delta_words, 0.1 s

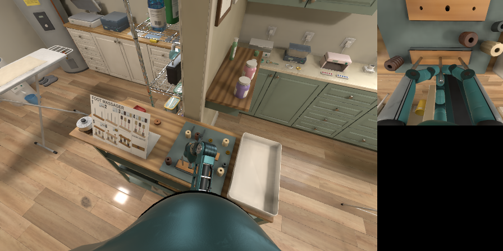R 26 767 342, 0 100 0, 61 0 -79, 8, tips 0 -10 152, 11 6 153, -12 7 153. Base. Camera 886, 0 79 61, 100 0 0

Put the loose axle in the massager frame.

R right 1 up 14 away 1 cw 1 open 7t500494500i504503500m496503500 B500500500
